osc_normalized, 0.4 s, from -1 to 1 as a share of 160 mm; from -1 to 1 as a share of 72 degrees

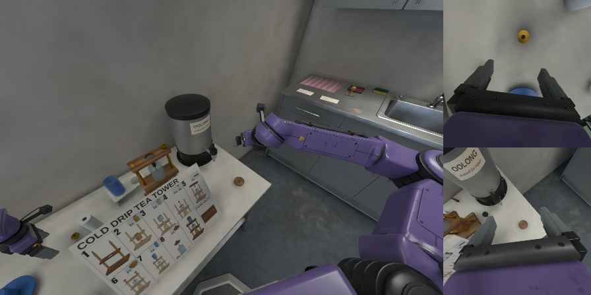R 536 -229 335, 67 1 -74, 1 -100 0, 94. L 438 582 68, 0 0 -100, -76 -65 0, 94. Base. Camera 130 -20 732, 69 -18 -70, -25 -97 0

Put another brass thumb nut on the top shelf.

[0.000, 0.000, 0.000, 0.000, 0.000, 0.000, -1.00, 0.082, -0.114, -0.134, -0.002, -0.007, 0.000, 0.00, 0.000, 0.000, 0.000]
